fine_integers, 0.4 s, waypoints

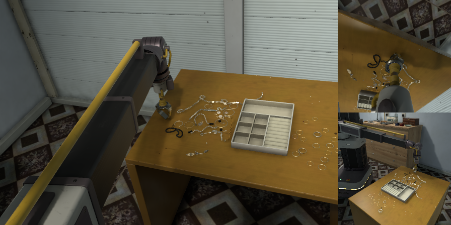R 371 844 63, 0 0 -100, -5 100 0, 0. Camera 299 -29 702, 8 79 -61, 97 -20 -13
37110,84375,6278,-768,31402,11,0

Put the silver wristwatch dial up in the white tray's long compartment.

51799,80534,9785,-2409,31323,19,0
